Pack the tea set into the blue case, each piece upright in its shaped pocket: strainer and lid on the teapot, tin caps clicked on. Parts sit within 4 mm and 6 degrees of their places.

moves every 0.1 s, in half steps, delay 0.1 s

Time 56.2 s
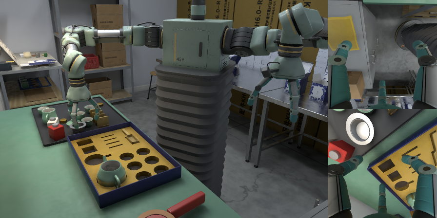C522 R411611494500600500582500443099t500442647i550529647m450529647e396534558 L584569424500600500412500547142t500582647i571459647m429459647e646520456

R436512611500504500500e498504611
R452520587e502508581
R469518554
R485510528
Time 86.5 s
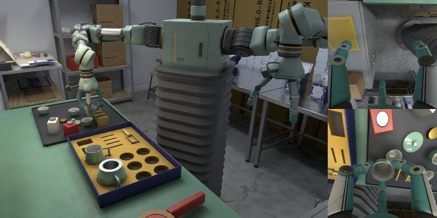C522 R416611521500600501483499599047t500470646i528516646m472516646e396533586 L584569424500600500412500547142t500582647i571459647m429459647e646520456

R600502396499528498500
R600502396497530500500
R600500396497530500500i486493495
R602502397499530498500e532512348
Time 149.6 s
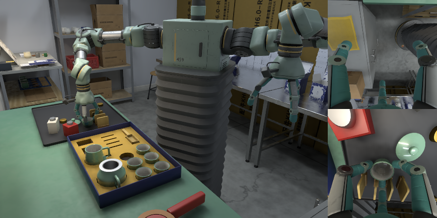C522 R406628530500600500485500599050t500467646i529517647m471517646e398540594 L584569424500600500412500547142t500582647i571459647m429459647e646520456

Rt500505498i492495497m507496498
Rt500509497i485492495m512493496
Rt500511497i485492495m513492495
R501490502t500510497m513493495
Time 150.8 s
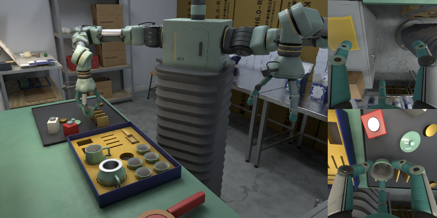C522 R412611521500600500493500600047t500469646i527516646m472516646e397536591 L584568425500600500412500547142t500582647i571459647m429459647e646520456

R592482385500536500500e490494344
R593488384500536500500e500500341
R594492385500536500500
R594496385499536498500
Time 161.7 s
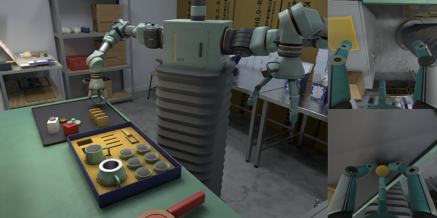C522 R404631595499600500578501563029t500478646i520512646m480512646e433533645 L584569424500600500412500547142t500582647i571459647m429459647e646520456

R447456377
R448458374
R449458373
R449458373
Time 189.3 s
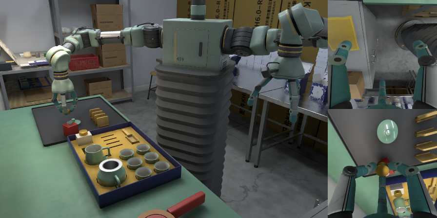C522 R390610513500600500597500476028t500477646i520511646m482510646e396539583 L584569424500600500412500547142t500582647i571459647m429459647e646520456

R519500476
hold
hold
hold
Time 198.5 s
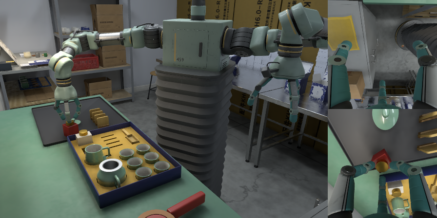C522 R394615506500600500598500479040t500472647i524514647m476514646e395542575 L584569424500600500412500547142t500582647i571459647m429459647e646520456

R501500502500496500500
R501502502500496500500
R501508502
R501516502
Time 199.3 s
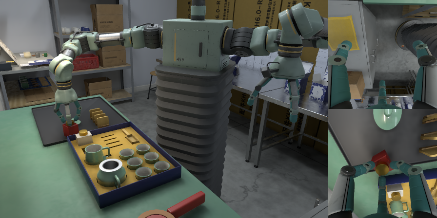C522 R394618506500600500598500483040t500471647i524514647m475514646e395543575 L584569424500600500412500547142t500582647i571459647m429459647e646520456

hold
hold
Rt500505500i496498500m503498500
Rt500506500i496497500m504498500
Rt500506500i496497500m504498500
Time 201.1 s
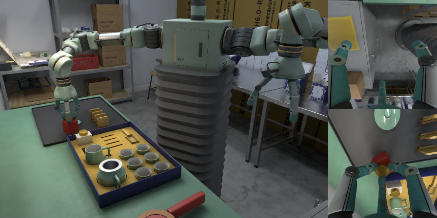C522 R394614506500600500598500483028t500479647i519511647m480511646e395541576 L584569424500600500412500547142t500582647i571459647m429459647e646520456

hold
hold
R501472502
R506446498
R522422479498506501500
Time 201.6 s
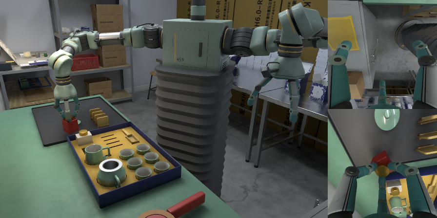C522 R394613506500600500598500483028t500479647i519511647m480511646e395541576 L584569424500600500412500547142t500582647i571459647m429459647e646520456

R541416455500512500500
R562428428500518500500
R575446409500522500500
R585466398500524500500
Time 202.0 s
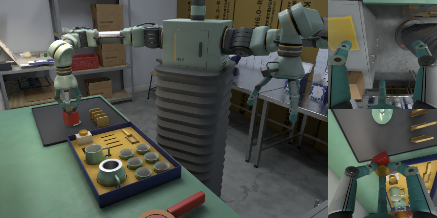C522 R399601500500600500597500477028t500479647i519511647m480511646e395537571 L584568425500600500412500547142t500582647i571459647m429459647e646520456

R586478394500526500500
R589488395500526500500
R588500396500526500500
R581520407500524500500i490492495e535518385
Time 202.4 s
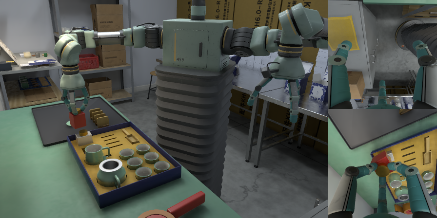C522 R413596483500600500593500464028t500479647i519511647m480511646e397537552 L584569424500600500412500547142t500582647i571459647m429459647e646520456

R570540418499522498500e536528400
R547550448
R525550474497508500500
R508538494
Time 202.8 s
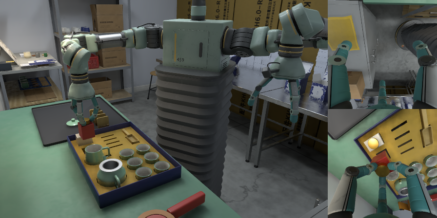C522 R424602469500600501588500453028t500479647i519511647m481511646e402541536 L584569424500600500412500547142t500582647i571459647m429459647e646520456

R501528502
R500516503
R500512503
hold
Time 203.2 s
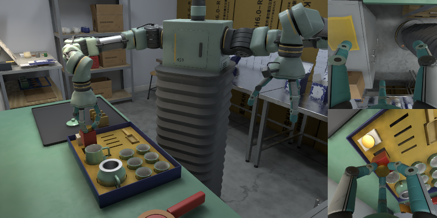C522 R426608467500600500587500451028t500479647i519511647m481511646e403544535 L584569424500600500412500547142t500582647i571459647m429459647e646520456

hold
R500500503
hold
hold
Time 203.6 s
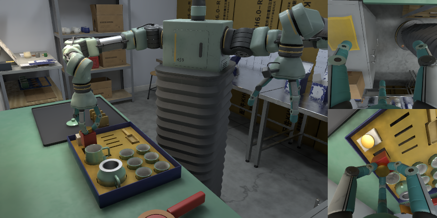C522 R425609467500600499587500451028t500479647i519511647m481511646e403545535 L584569424500600500412500547142t500582647i571459647m429459647e646520456

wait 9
R498498504
hold
hold
hold
hold
hold
hold
hold
R500508503503502500500
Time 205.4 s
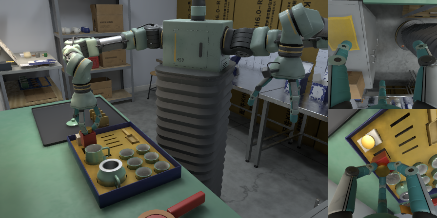C522 R425609468500600499587500451028t500479647i519511647m481511646e403545535 L584569424500600500412500547142t500582647i571459647m429459647e646520456

R498520504503504500500
R500528503
R500528503
R500524503
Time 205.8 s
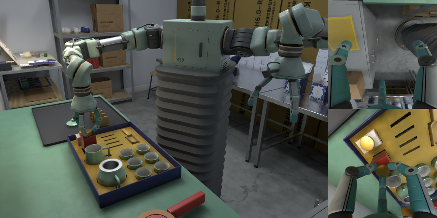C522 R425612468500600501587500450028t500479647i519511647m481511646e403547534 L584569424500600500412500547142t500582647i571459647m429459647e646520456

R500520503
R500514503
R500506503
hold
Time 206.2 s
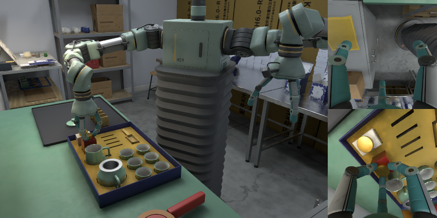C522 R425616468500600501587500450028t500479647i519511647m481511646e404549534 L584569424500600500412500547142t500582647i571459647m429459647e646520456

hold
R500504503
R500512503
R500518503
R501518504
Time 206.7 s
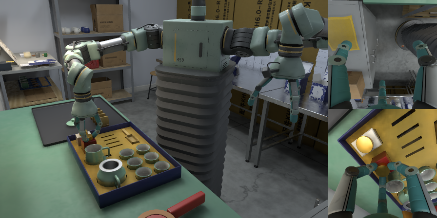C522 R425617468500600501587500450028t500479647i519511647m481511646e404550534 L584569424500600500412500547142t500582647i571459647m429459647e646520456

R501514504
Rt500509496i489493494
R500500503
hold
hold
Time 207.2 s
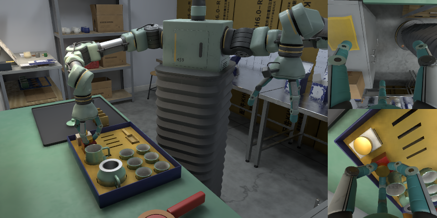C522 R425620468500600501587500450028t500479646i519511646m481512646e404551534 L584569424500600500412500547142t500582647i571459647m429459647e646520456

Rt500504499i494496498m505497498
R500500503t500500501i500500501m500500501
Rt500498500i501501500m499501500
Rt500497500i502501500m498501500
Rt500496499i503502499m497502499
Rm497502500
Rt500497500i502501500m497502500
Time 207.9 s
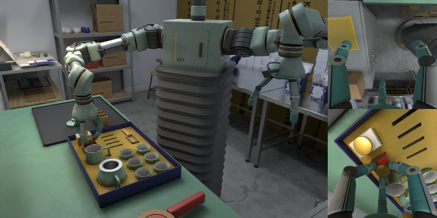C522 R425620468500600501587500450032t500476646i522512647m479512646e404551534 L584569424500600500412500547142t500582647i571459647m429459647e646520456

Rt500497500m497502500
R498486504t500498501m497502501
R495462509500498500500m497502501
R485446528500492500500m499500501
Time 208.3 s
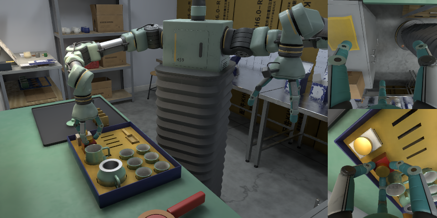C522 R425619468500600501587500450038t500473646i523513646m476514646e404551534 L584569424500600500412500547142t500582647i571459647m429459647e646520456

R467444561500484500500m501499500
R452460592500476500500m501499500
R440478610500470500500
R437494618499468498500
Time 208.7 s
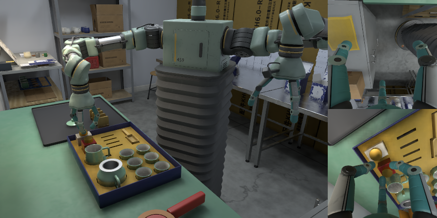C522 R420611477500600501591501458038t500473647i523513646m476514646e400546542 L584569424500600500412500547142t500582647i571459647m429459647e646520456

R435506619499466498500
R435512619500466500500
R437516618500466500500
R437516618500468500500
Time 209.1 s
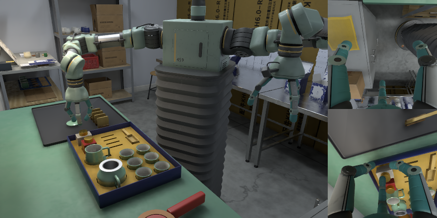C522 R409612496500600500597500476038t500473647i523513646m476514646e396544563 L584568424500600500412500547142t500582647i571459647m429459647e646520456

R438516619500468500500
R437516618500468500500
R437518618500466500500
R440520615500468500500
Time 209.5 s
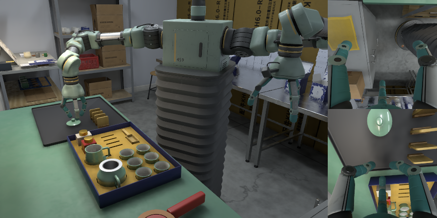C522 R398615515500600500600500495038t500473647i523513646m476514646e396542582 L584569424500600500412500547142t500582647i571459647m429459647e646520456

R442524611500470500500
R450526593500474500500
R462526570500480500500
R477520545
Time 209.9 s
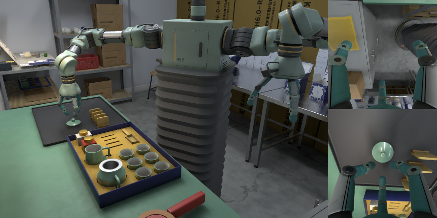C522 R390619531501600500600500510038t500473647i523513646m476514646e399540598 L584568424500600500412500547142t500582647i571459647m429459647e646520456

R491512523500494500500
hold
hold
hold
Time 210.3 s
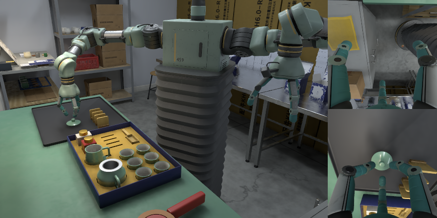C522 R387622536501600500599499515038t500473647i523513646m476514646e400539601 L584569424500600500412500547142t500582647i571459647m429459647e646520456

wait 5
R502514499t500505500i496498500m504498500
R503528497
R503536500i496498500m504498500
R503532500t500503499i497499499
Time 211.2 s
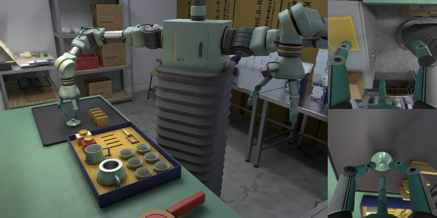C522 R387624536501600500599499515033t500476647i521512647m479513646e400540601 L584569424500600500412500547142t500582647i571459647m429459647e646520456

R501526502t500506497i493496497m506496497
R501520502t500501500i499500500m501499500
R501512502t500499501i501500501
hold
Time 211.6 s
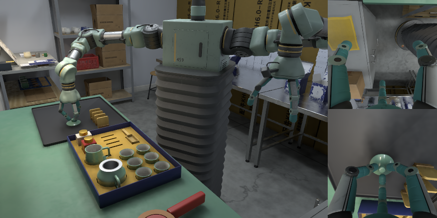C522 R387629536501600500599499515022t500481645i516510645m483510645e400541599 L584569424500600500412500547142t500582647i571459647m429459647e646520456

hold
hold
Rt500505500i497498500m503498500
Ri496498500
Rt500506500i496498500m504498500
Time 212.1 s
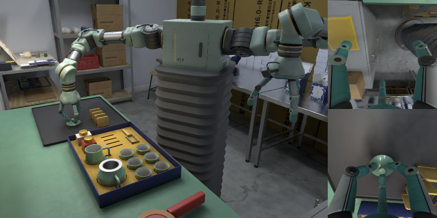C522 R387630536501600500599499515026t500479647i518510647m482511646e399542599 L584569424500600500412500547142t500582647i571459647m429459647e646520456

Rt500506500i496498500m504498500
Rt500501500i496498500
Ri496498500m504498500
Ri495497500m499500500
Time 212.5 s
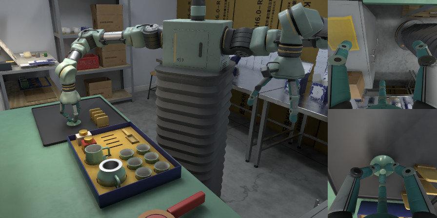C522 R387630536501600500599499515015t500485647i514508647m486508647e399542599 L584569424500600500412500547142t500582647i571459647m429459647e646520456

Rt500504498i497498498m503498498
Rt500508497i493496496m507496496
Rt500510496i491495494m510495495
R501496502t500507497i493496495m508496496
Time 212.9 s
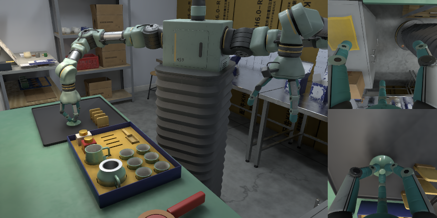C522 R387630536501600500599499515014t500486647i512507647m486508646e399542599 L584569424500600500412500547142t500582647i571459647m429459647e646520456

R503484503i493496496
R503468503m508495496
R503438500
R506416492t500507497i492496496
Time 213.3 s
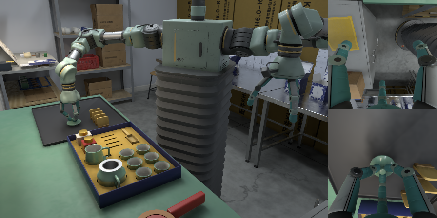C522 R387628536501600500599499515013t500487646i512507646m486508646e400541600 L584569424500600500412500547142t500582647i571459647m429459647e646520456

R525408464m509495496
R543416433e483490452
R561436405i492495496
R568454388i491495496m509494495
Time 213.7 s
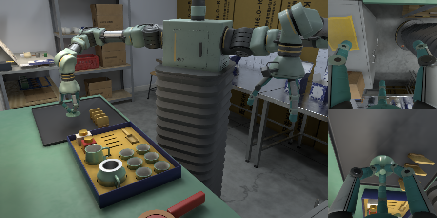C522 R390615531501600499599500515012t500487646i512507646m487508646e399539599 L584568425500600500412500547142t500582647i571459647m429459647e646520456

R573470382t500507497m510494495
R576480379i491495495
R578484381
R578488381
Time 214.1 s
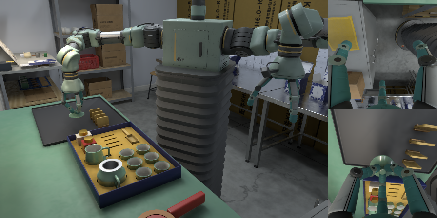C522 R401610512500600500599500515012t500487646i512507646m487508646e396540582 L584569424500600500412500547142t500582647i571459647m429459647e646520456

R578488381t500508496i490495495
R576488379m511494494
R578488378
R578488378
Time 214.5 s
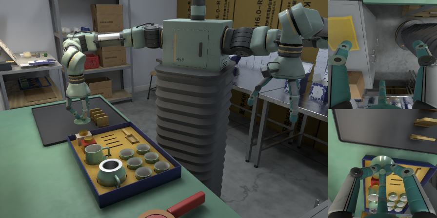C522 R413608492501600500599500515012t500487646i512507646m487508646e396542560 L584569424500600500412500547142t500582647i571459647m429459647e646520456

R578488378
R576488379
R576488379
R576488382
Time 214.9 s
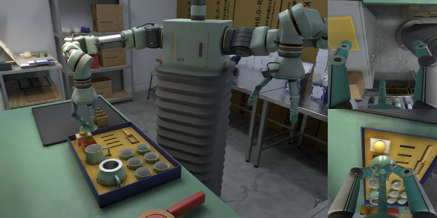C522 R426607472501600500599499515012t500487646i512507646m487508646e401543538 L584569424500600500412500547142t500582647i571459647m429459647e646520456

R576488382
R576488382
R575490380
R575490380
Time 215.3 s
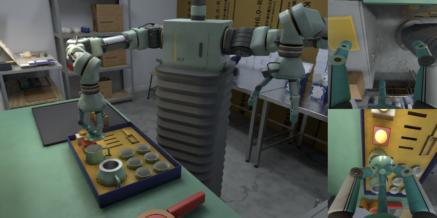C522 R438605452501600500599499515012t500487646i512507646m487508646e412543518 L584569424500600500412500547142t500582647i571459647m429459647e646520456

R575494383
R570498390
R556506414
R538512440
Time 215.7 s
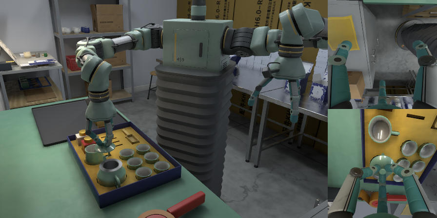C522 R449604434501600501599499515012t500487646i512507646m487508646e429542500 L584569424500600500412500547142t500582647i571459647m429459647e646520456

R521510469
hold
hold
R500498503
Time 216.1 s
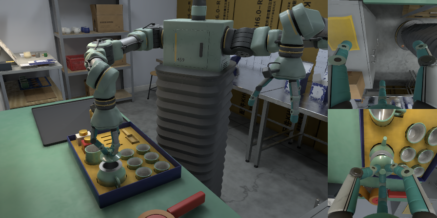C522 R456606424501600500599499515012t500487646i512507646m487508646e439542493 L584569424500600500412500547142t500582647i571459647m429459647e646520456

hold
hold
R500502503
R498508504
